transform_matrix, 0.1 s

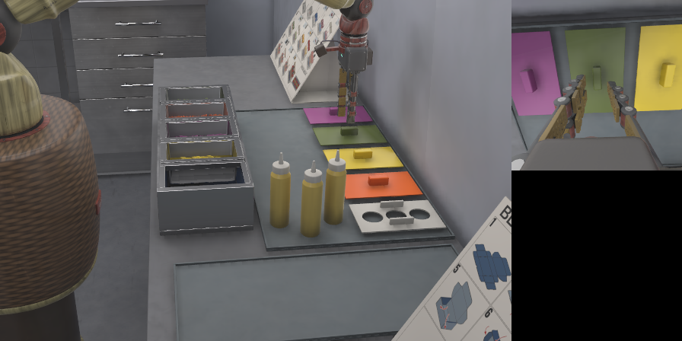R 794 331 78, 1 0 -100, 4 -100 0, 34. Base. Camera 424 -1225 749, 8 88 -47, 100 -8 1
matrix: 0.999 0.039 0.013 0.794 0.039 -0.999 0.003 0.331 0.013 -0.002 -1.000 0.078; gripper: 0.034
base: 0.000 0.000 0.000

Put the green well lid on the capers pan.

matrix: 0.999 0.038 0.012 0.801 0.038 -0.999 0.002 0.331 0.012 -0.002 -1.000 0.052
